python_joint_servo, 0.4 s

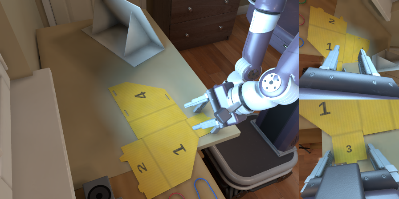R joints -47 49 34 84 59 -26 -21, 446 103 18, 56 6 -82, 11 -99 0, 94. L joints 17 30 24 89 -105 -39 -67, 571 204 211, 49 -48 -72, 5 -82 57, 50. Torso joints 705. Base. Camera 836 564 729, -25 -64 -73, -93 36 0
right.servo_j([-0.820, 0.856, 0.588, 1.457, 1.030, -0.446, -0.370])
right.gripper.move(0.094)
left.servo_j([0.295, 0.523, 0.420, 1.560, -1.835, -0.674, -1.173])
left.gripper.move(0.050)
torso.move(0.705)
base.move(0.000, 0.000, 0.000)

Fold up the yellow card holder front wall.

right.servo_j([-0.822, 0.857, 0.591, 1.456, 1.031, -0.448, -0.366])
right.gripper.move(0.082)
